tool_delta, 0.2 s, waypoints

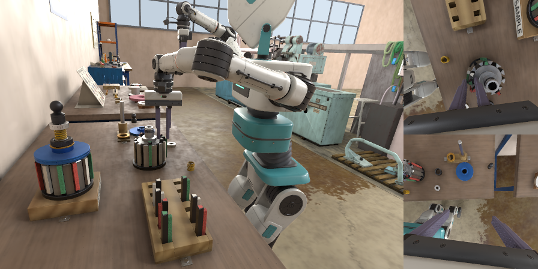R -98 70 1265, 0 100 0, -15 0 99, 128. L -128 306 829, 0 100 0, -97 0 -26, 22. Base. Camera 419, 2 33 94, 100 -6 0

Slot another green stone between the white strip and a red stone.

R500500500 L500500500500500499500 B500500500
